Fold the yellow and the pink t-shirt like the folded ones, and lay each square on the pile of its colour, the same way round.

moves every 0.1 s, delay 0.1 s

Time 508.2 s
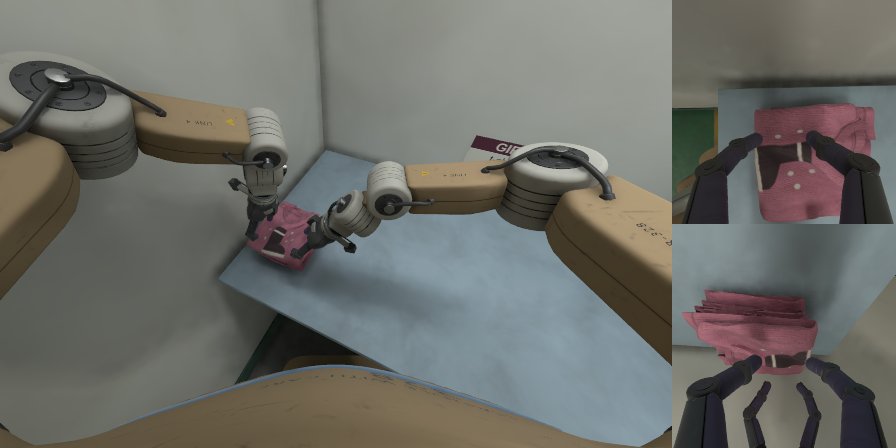C552 R480621331445579528459503409050t500467646i500533646e572548305 L451621343473595515541497591050t500534646i500467647e434525305 E500552

R514480485 L501479492501499500500e497483497
R516479485501500500500 L501478492501500500500e500480496
R516479485501500500500 L501479492501500500500e499482496
R510487490 L501487494
R503495496
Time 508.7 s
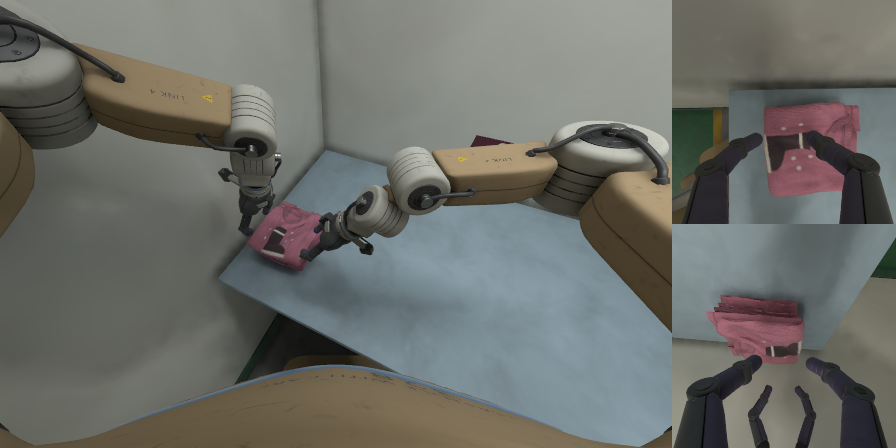C552 R487612325445578529459505409050t500467646i500533646e579543305 L451612340473595517541495591050t500534646i500467647e432518303 E500552

hold
hold
L500498498
hold
R502498497500500499500t500487500i500512500 L501498497t500511500i500489500
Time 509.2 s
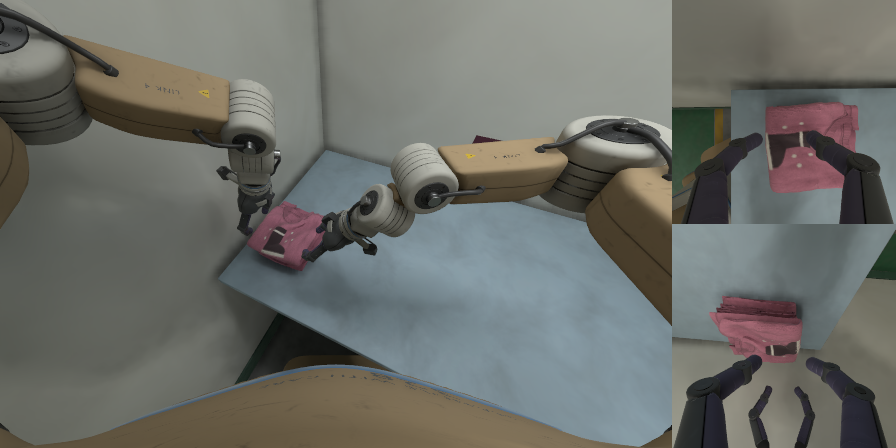C552 R488611324445578529459505409050t500467646i500533646e580542305 L451611340473595517541495591050t500534646i500467647e432517303 E500552

R506498495499500497500t500476500i500524500 L501498497t500523500i500477500
R509497494499500496500t500467500i500534500 L502497496t500532499i500467499
R511496492498500496500t500474501i500530500 L503496494t500529500i500472500e504497499
R513496491498500495500t500484500 L504495493t500516500i500480499e505494498
R514496490498500495500 L504495493t500506500e505494498
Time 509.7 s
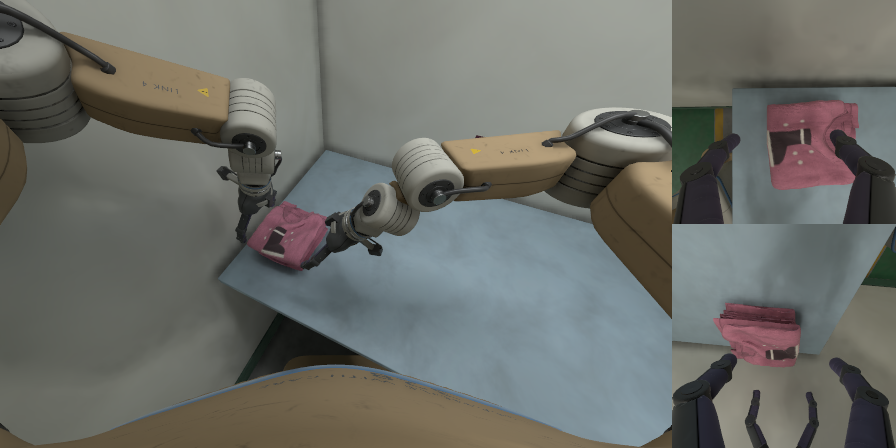C552 R491610322449581528459505409118t500433647i500567647e580540305 L452610339473595517541495591115t500567647i500436648e432516302 E500552

R514497490498500495500t500497499 L504495492t500504499e504494498
R515496489498500495500 L505495492t500502499
R516496488498500496500 L505494492
R517496488498500496500 L504494492
R517496488498500495500 L504495492
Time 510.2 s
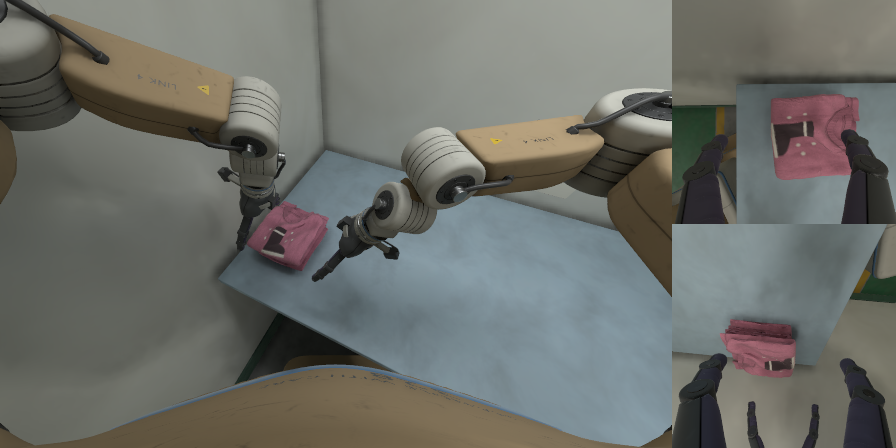C552 R499609317456586525459506409126t500425646i500574647e582535305 L455608335473595517541495591126t500575646i500426647e434513301 E500552

R516496488498500495500 L505495492
R516496488498500495500 L505495492
R516496489498500495500 L505494492e504494497
R515496489498500496500e505490498 L504494492e505492496
R515496489497500496500 L504495492e506492496
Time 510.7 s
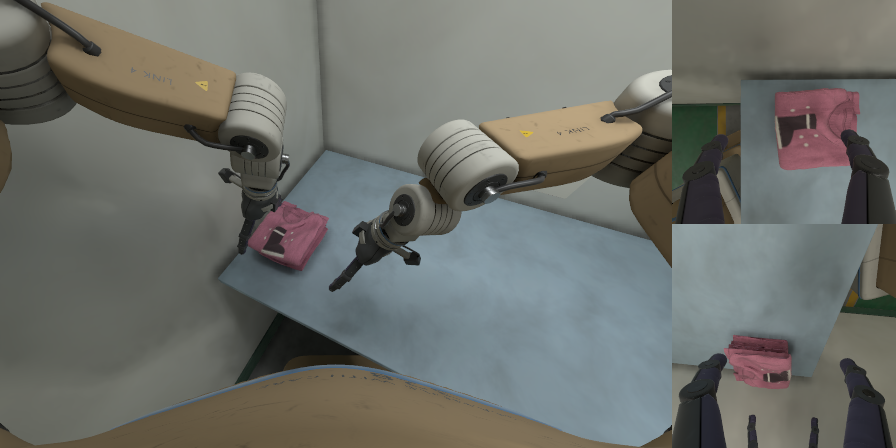C552 R508608311463590522460506409126t500425646i500574647e585531304 L457606332473595517541495591126t500574646i500426647e435510301 E500552

R514496489497500495500 L504495493e505493497
R512496491498500495500 L503495494
R511497492498500495500 L503496494
R509497493498500496500 L503497494
R506497494499500497500 L502497496
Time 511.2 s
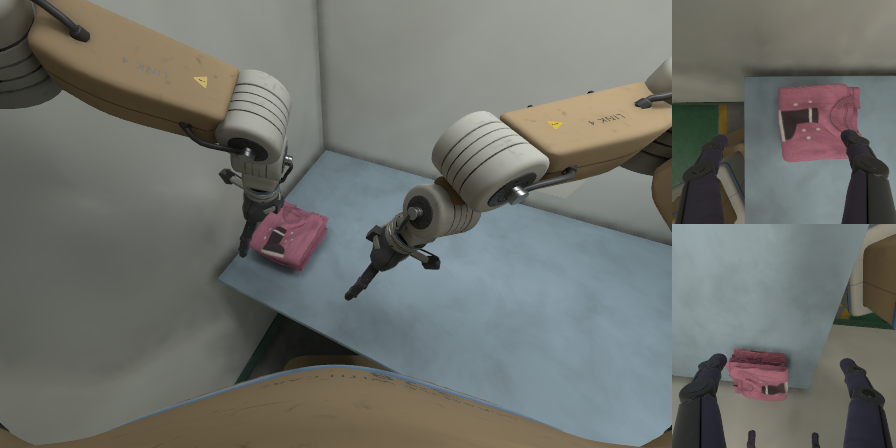C552 R516607306471594518460505408126t500425646i500574647e586526303 L459604329473595517541495591126t500574646i500426647e437507299 E500552

R503498496499500498500
hold
hold
hold
hold
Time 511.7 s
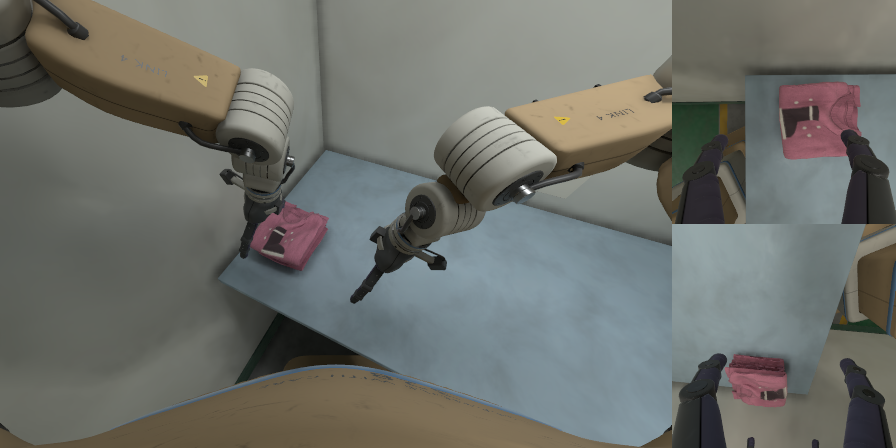C552 R518606305473595517460505408126t500425646i500574647e586525303 L460603328473595517541495591126t500574646i500426647e437507299 E500552

R499499499
R498499499
hold
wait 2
B498499499
B492494494
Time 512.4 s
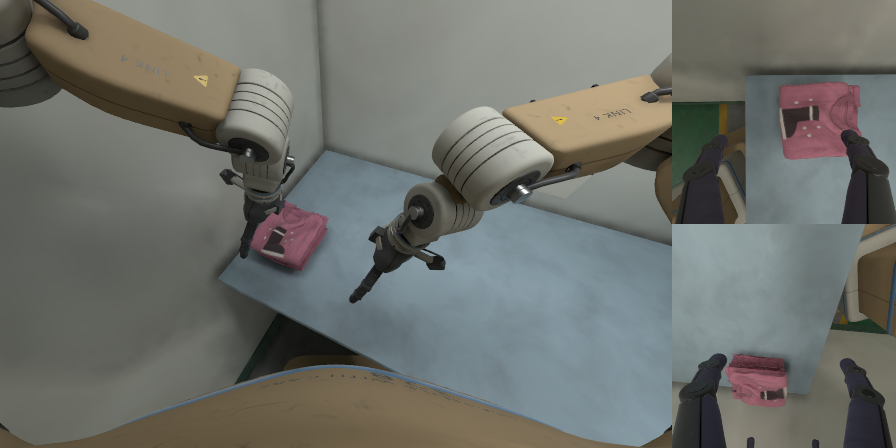C552 R517606305473595517460505408126t500425646i500574647e585525303 L460603328473595517541495591126t500574646i500426647e438507299 E500552

B482487487
L502497496 B473481481
B464475475
B457470470
B452467466
